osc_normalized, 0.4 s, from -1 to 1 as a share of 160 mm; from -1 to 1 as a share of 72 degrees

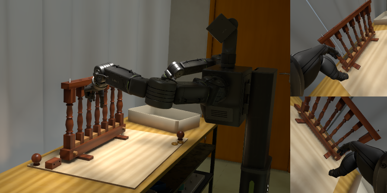R 481 -215 251, 9 1 -100, 96 26 9, 58, tips 13 4 105, 20 74 105, 5 74 105, -8 34 55, -18 33 50. L 529 298 318, 8 -28 -96, -89 41 -19, 58, tips 13 -4 104, 20 -74 106, 5 -74 105, -8 -34 56, -18 -33 50. Base. Camera -290 1684 658, 39 -90 -19, -91 -40 4

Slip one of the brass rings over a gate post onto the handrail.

[-0.370, -0.099, -0.476, -0.008, 0.032, 0.101, -0.43, 0.000, 0.000, 0.000, 0.000, 0.000, 0.000, 0.000, 0.000, 0.000, 0.000, 0.000, 0.000, 0.000, 0.000, 0.000, -0.152, 0.259, -0.187, -0.059, 0.003, -0.125, -0.43, 0.000, 0.000, 0.000, 0.000, 0.000, 0.000, 0.000, 0.000, 0.000, 0.000, 0.000, 0.000, 0.000, 0.000, 0.000, 0.000, 0.000, 0.000]
